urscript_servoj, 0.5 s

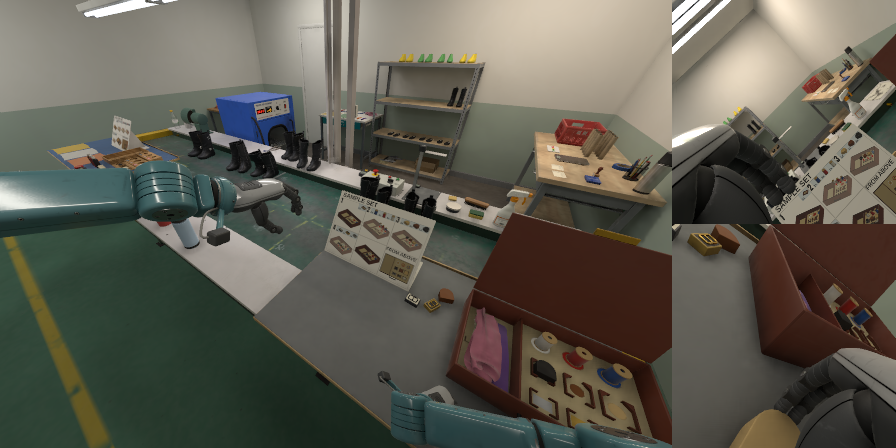R joints 23 32 -83 96 4 -103 145, 274 -239 34, 3 -5 -100, 34 -94 5, 49, tips 16 16 124, 21 78 125, 4 80 125. L joints 109 53 -110 116 59 -25 45, 500 108 474, 31 -28 -91, -66 62 -42, 41, tips 15 -19 124, 21 -75 125, 4 -75 125. Torso joints 562. Base. Head 0 37. Camera 102 0 762, 80 0 -60, 0 -100 0
servoj([0.4079, 0.5503, -1.4486, 1.6789, 0.0775, -1.7894, 2.5277]) # right
rq_move(126) # right
set_thumb([0.016, 0.016, 0.124]) # right
set_index([0.021, 0.078, 0.125]) # right
set_middle([0.004, 0.080, 0.125]) # right
servoj([1.9034, 0.9228, -1.9160, 2.0234, 1.0238, -0.4429, 0.7781]) # left
rq_move(145) # left
set_thumb([0.015, -0.019, 0.124]) # left
set_index([0.021, -0.075, 0.125]) # left
set_middle([0.004, -0.075, 0.125]) # left
set_torso([0.562])
set_base([0.000, 0.000, 0.0000])
set_head([0.0015, 0.6486])

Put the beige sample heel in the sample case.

servoj([0.4201, 0.5992, -1.4186, 1.8152, 0.0938, -1.8815, 2.5011]) # right
rq_move(166) # right
set_thumb([0.016, 0.032, 0.121]) # right
set_index([0.020, 0.068, 0.124]) # right
set_middle([0.004, 0.074, 0.124]) # right
set_thumb([0.016, -0.019, 0.124]) # left
set_head([0.0029, 0.6482])
